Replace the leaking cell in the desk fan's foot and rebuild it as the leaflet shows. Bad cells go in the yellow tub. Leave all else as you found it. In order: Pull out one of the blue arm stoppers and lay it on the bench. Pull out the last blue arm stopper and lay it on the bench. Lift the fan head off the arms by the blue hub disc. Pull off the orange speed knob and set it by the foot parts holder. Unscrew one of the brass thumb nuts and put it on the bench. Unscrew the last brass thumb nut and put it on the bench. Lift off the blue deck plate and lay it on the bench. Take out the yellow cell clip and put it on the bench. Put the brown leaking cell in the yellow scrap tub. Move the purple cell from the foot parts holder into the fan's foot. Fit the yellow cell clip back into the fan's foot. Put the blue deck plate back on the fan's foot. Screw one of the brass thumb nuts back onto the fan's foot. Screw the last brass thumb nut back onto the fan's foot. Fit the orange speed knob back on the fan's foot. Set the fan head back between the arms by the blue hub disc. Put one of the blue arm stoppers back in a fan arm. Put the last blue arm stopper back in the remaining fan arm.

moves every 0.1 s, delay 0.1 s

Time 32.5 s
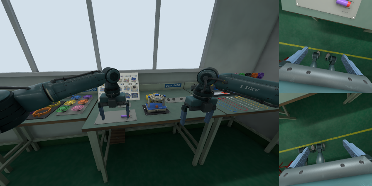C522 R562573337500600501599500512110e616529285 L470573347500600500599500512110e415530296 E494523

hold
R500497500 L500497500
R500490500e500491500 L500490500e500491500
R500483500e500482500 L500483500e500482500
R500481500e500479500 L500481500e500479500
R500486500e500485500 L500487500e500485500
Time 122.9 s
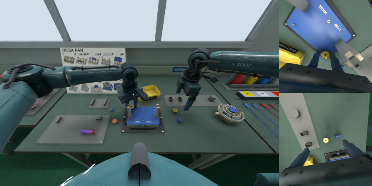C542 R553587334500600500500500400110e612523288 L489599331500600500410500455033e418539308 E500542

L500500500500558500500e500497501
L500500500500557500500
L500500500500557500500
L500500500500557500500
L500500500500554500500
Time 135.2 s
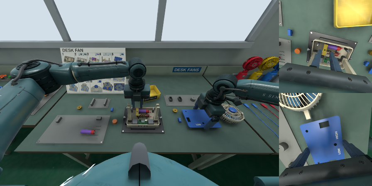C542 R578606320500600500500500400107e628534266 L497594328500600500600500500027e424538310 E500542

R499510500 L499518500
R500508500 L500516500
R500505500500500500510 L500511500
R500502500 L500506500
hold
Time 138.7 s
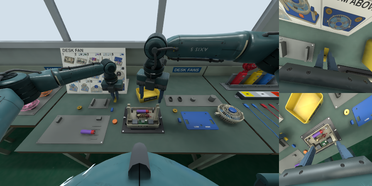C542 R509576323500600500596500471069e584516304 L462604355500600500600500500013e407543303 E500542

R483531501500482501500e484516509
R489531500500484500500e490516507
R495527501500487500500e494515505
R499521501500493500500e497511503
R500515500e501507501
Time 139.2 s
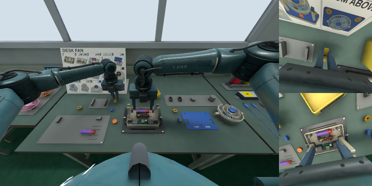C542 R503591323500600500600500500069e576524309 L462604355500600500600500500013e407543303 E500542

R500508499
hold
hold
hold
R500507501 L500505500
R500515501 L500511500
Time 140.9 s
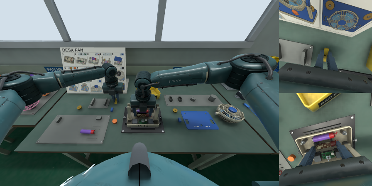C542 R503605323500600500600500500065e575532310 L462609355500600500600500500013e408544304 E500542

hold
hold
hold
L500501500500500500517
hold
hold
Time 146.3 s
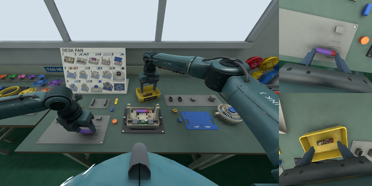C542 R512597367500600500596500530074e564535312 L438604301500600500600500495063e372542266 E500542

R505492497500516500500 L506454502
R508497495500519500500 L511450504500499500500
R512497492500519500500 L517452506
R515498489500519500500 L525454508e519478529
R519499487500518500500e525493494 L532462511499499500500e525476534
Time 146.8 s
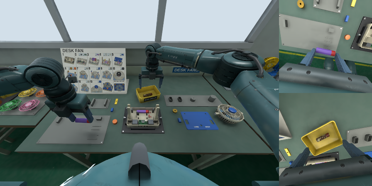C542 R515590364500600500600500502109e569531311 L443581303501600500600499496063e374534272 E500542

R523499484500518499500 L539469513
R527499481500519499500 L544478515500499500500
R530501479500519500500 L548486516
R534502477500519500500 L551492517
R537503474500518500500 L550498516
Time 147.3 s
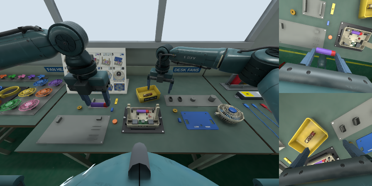C542 R528590355500600500595500468109e585527306 L464565310500600499600500497063e392523291 E500542

R537503473500519500500 L550504516501499499500
R534503476499519500500 L549509516e545496522
R533503477499518500500 L548515516
R536503475500518499500 L545523515500499500500
R537504474500518499500e532499470 L537532512
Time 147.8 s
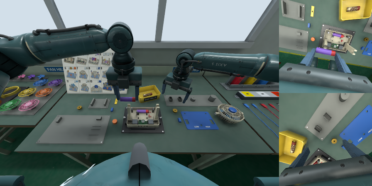C542 R547591342500600500579500438109e605527295 L490568318500600500600500498063e416520305 E500542

R537505473500519500500 L529539510
R535505475500519500500 L519541507
R532505477499519500500 L509538503501499499500
R528504480499518500500 L503529501
R525504482500518499500 L500520500
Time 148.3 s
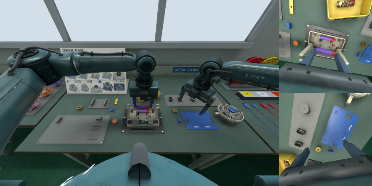C542 R566594329500600500553500415109e621529278 L504587322500600500600500500063e429530310 E500542

R521505485500519499500 L500511500
R517505487500519500500
R514505490500518500500
R511505493500518500500
R507506496499516500500
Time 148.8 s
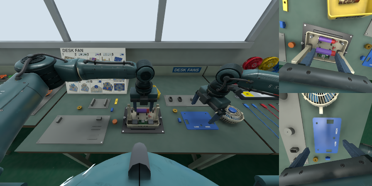C542 R576596321500600501521501402109e628532266 L504593322501600500600499500063e429533311 E500542

R503506498500513500500
R501507499500509499500
R500509499
R500508500500501500500
hold
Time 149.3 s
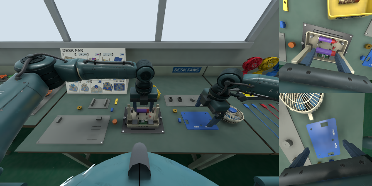C542 R578600320501600500501500400109e628534265 L504592322501600500600499500063e429533311 E500542

hold
R500500500
hold
L500504500
L500510501
L500514501
L500515500
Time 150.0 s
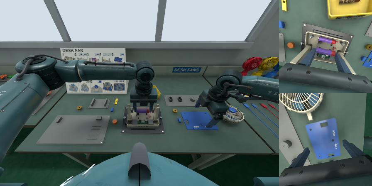C542 R578601320500600500501500400109e628534265 L504594323500600500600500500063e430534311 E500542

L500514500500500501500e501502500
Re499496501 L500512500
L500510500
L500510499
L499512500
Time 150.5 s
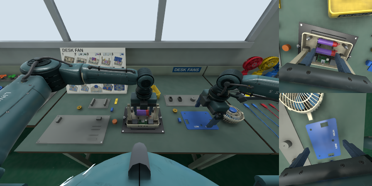C542 R578600320500600500501500400109e628533265 L504601323500600500600500500063e431536311 E500542

L500511500
L499513500
L499514500499500500500
L499512499
hold
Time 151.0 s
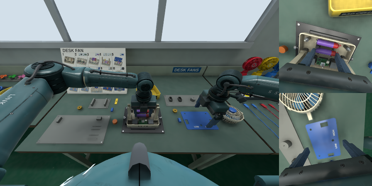C542 R578601320500600500501500400109e628533265 L504605323500600500600500500063e431538312 E500542

hold
L499509499
L499506499
L499503499
L499501499499500500510
L499500499499500500506
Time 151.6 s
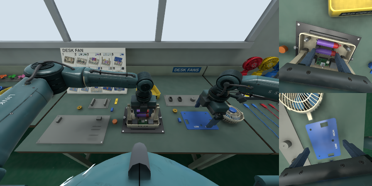C542 R578601320500600500501500400109e628533265 L504604323500600500600500500063e431538311 E500542

hold
hold
L500498501
L500491501
L500481501500500500460
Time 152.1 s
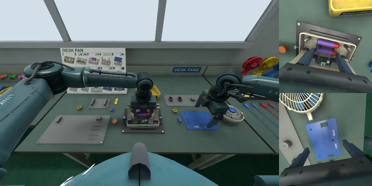C542 R578601320500600500501500400109e628533265 L504604323500600499600500500069e430538311 E500542

L499466501
L496455503
L487453510
L475460519
L464475528
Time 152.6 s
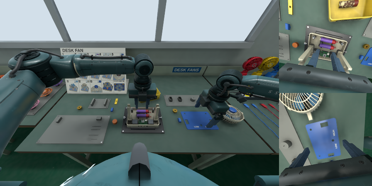C542 R578601320500600500501500400109e628533265 L502586325500600500600500500034e427530310 E500542

L458490533
L455498535e473499491
L454500535
L455502534
L456508534
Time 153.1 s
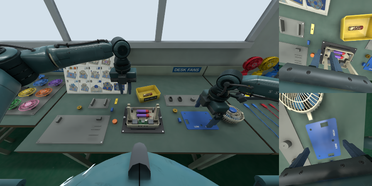C542 R578601320500600500501500400109e628533265 L480579341500600499600500500029e414527306 E500542

L463521529
L471534522
L483540513
L492538505e498515500
L498528501
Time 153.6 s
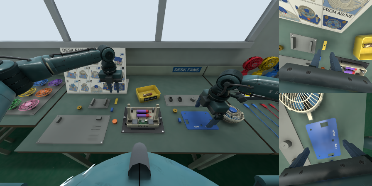C542 R578600320500600500501500400109e628533265 L463591355500600499600500500029e408535304 E500542

L500516500
L501507500
hold
hold
hold
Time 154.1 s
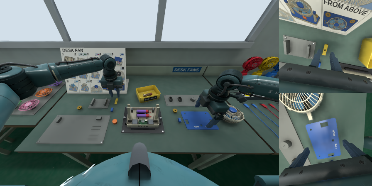C542 R578601320500600500501500400109e628533265 L463600355500600499600500500029e407538304 E500542

L500507499
L500513499
L499518500
L500518500
L500516500
L500512500
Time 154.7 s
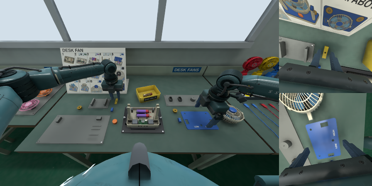C542 R578601320500600500501500400109e628533265 L462606355500600499600500500029e408541304 E500542

L500506500
L500503500
L500501500
hold
L500500500500500501470
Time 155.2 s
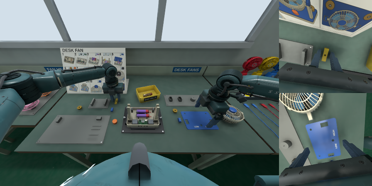C542 R578601320500600500501500400109e628533265 L462610355500600500600500500029e408543304 E500542

L500500500
hold
hold
hold
hold
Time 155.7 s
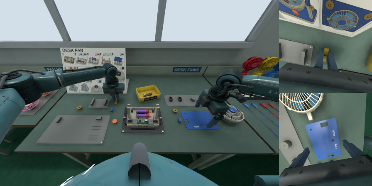C542 R578601320500600500501500400109e628533265 L462610355499600500600501500013e408543304 E500542

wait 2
L500492500
L501484499
L508472494e499484500
L516466488e502482501
L528471479500500500500e505485502
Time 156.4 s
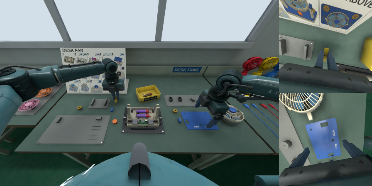C542 R578601320500600500501500400109e628533265 L465601353499600500600501500013e408540304 E500542

L537481472e510490504
L542486469e517491507
L541488469e518494507
L541487469500500499500e520492507
L539489470
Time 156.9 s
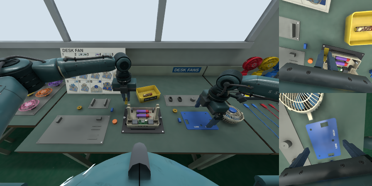C542 R578601320500600500501500400109e628533265 L484592338499600500600501500013e415534307 E500542

L533495475
L525503481
L513509490
L505510497
L500507500
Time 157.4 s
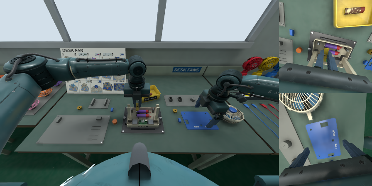C542 R578601320500600500501500400109e628533265 L497592328500600500600500500013e424533310 E500542

hold
hold
hold
L500506501
L499513501
L499517500500501500500
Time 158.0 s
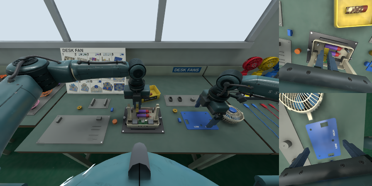C542 R578601320500600500501500400109e628533265 L497595328500600500600500500013e424535310 E500542

L500516500
L500514500
L500512500
L500511500
L500511500
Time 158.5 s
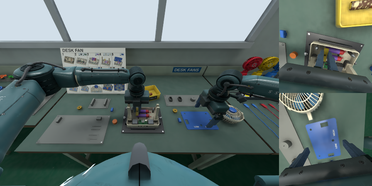C542 R578601320500600500501500400109e628533265 L497602328500600500600500499013e424539310 E500542

L500511500
L500513500
L499514500
hold
hold
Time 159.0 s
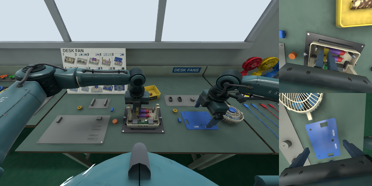C542 R578601320500600500501500400109e628533265 L497603329500600500600500499013e424540310 E500542

R500507502 L500509500
R499514502 L500505500e500499500
R499518502 L500501500e500496500
R500518502 L500498500
R500516501
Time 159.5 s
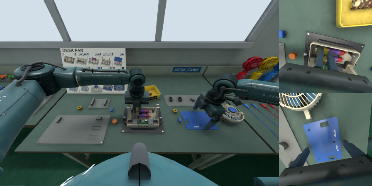C542 R578606320500600500501500400109e628534266 L497603328500600500600500499013e424539310 E500542

R500511500
R500506500
R500503500
hold
hold
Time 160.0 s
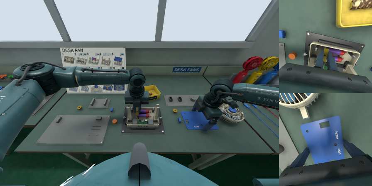C542 R578611321500600500501500400109e628535267 L497603328500600500600500499013e424539310 E500542

R500500499500500500487
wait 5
L500500500
hold
hold
hold
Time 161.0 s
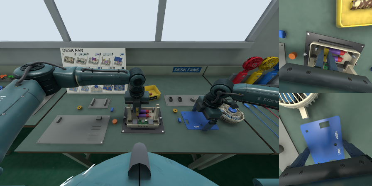C542 R578611320500600500501500400107e628535267 L497603328500600500600500499013e424539310 E500542

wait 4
L500500500500500500514
hold
hold
hold
R500498500 L500498500
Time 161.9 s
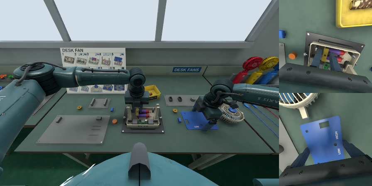C542 R578611320500600500501500400107e628535267 L497603328500600500600500499027e424539310 E500542

R500491500 L500490500
R499480500 L496482501500499500512
R495465500 L480479503500497500500
R489453501 L463481505500496500500
R479450501 L450488506500496500500
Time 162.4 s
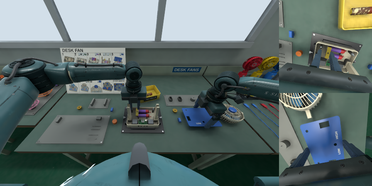C542 R577600320500600500501500400107e628534266 L491596329500600500600500502027e421536309 E500542

R469454501 L446494506500497500500e455494480
R459462501e483477526 L444497506500498500500
R453469501 L444498507500498500500
R448477501 L443499507499498501500
R445482502 L444500507499498501500
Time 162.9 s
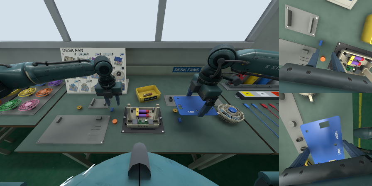C542 R557579321501600500501500400107e621524276 L463593333501600500600499507039e398534298 E500542

R444488502 L444500507500497500500
R444491501e461485533 L444500507500497500500
R444493501e458485530 L444500507500498501500
R443494501e455487528 L444501506500498501500
R443495502e453490525 L445502506500497501500
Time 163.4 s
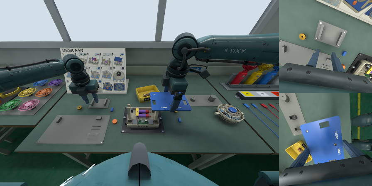C542 R528574321501600500500500400107e601515295 L433593336500600500599500511039e382535283 E500542

R445496501 L447503506500497500500
R454500501 L456507505500497500500
R464504501 L467511504500496500500
R479508501 L483513503
R493509500 L495511501500499501500
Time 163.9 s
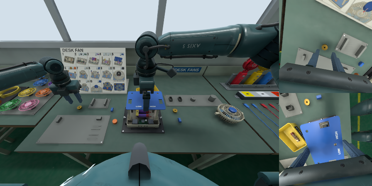C542 R504574321501600500500500400107e578512305 L410596339501600500598499517039e375537273 E500542

R500506500 L501506500
hold
hold
R500501500
R500505500
R500511500 L500500500
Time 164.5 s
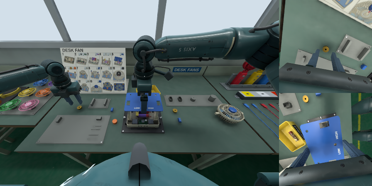C542 R503576321500600500500500400107e576514306 L410599339500600500598500518039e375538273 E500542

R500515500
R500518501
R500526501
R500534500
R499533500
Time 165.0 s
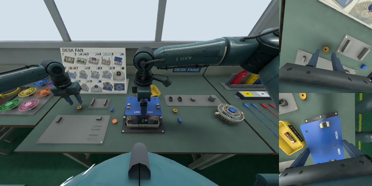C542 R503585322500600500501500400107e576518307 L410599339500600500598500518039e375538273 E500542

R499527500
R500520500
R501513500
R501506500
hold
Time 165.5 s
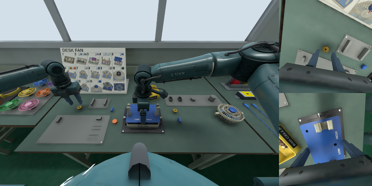C542 R503598321500600500501500400107e575525309 L410599339500600500598500518039e375538273 E500542

hold
R499502500e499497500 L500507500e501498501
R499504500501501500500 L501513500
R500505500 L501517500
R500506500 L501519500
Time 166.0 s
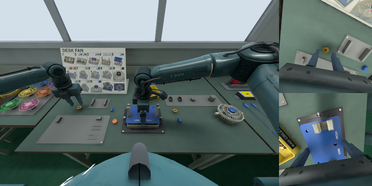C542 R503600321500600500500500400107e575525309 L410602339500600500598500518039e375538273 E500542

R500506500 L500516500
R500505500 L500512500
R500504500 L500507500
R500503500
L500501500
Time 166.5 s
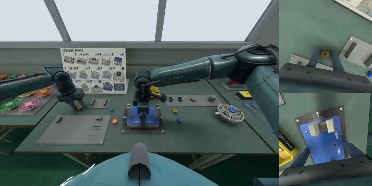C542 R503602321500600500500500400107e574526310 L410609339500600500598500518039e375540274 E500542

hold
L500500500500500500474
R500501500
hold
hold
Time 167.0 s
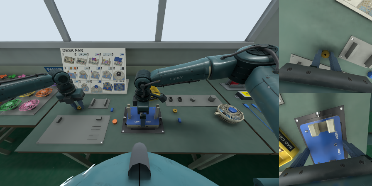C542 R503603321500600500500500400107e574526310 L410609339500600500598500518025e375541274 E500542

hold
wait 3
R500501500500500500510
hold
hold
hold
